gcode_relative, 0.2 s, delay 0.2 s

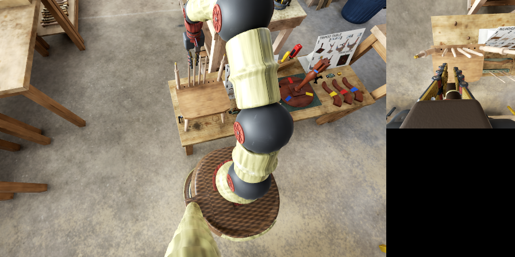R 679 25 512, 0 0 -100, 1 -100 0, 16. Base. Camera 35 181 1235, 35 -8 -93, -23 -97 0

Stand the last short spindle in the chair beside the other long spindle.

G91 G1 X-17.7 Y-40.3 Z-15.6 A0.0 B0.0 C0.0 S23.9
